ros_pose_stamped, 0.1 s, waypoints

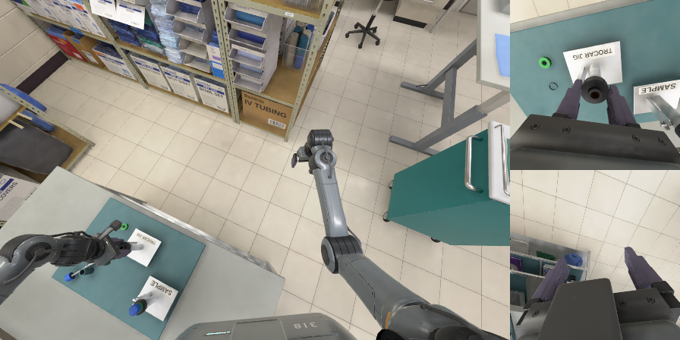R 529 -252 142, 0 0 -100, 0 -100 0, 94. L 232 495 155, 0 0 -100, -76 -65 0, 42. Base. Camera 216 -4 910, 36 -3 -93, -7 -100 0
right_pose: {position: {x: 0.5287, y: -0.2515, z: 0.1419}, orientation: {x: 1.000, y: 0.000, z: 0.000, w: 0.000}}
right_gripper: {position: 0.0940}
left_pose: {position: {x: 0.2322, y: 0.4951, z: 0.1553}, orientation: {x: 0.908, y: -0.418, z: 0.000, w: 0.001}}
left_gripper: {position: 0.0421}
base: {forward: 0.0000, left: 0.0000, turn_left: 0.000}

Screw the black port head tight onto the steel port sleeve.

right_pose: {position: {x: 0.5286, y: -0.2515, z: 0.1416}, orientation: {x: 1.000, y: 0.000, z: 0.000, w: 0.000}}
left_pose: {position: {x: 0.2330, y: 0.4946, z: 0.1560}, orientation: {x: 0.903, y: -0.430, z: 0.000, w: 0.001}}
left_gripper: {position: 0.0550}
base: {forward: 0.0003, left: 0.0000, turn_left: -0.001}
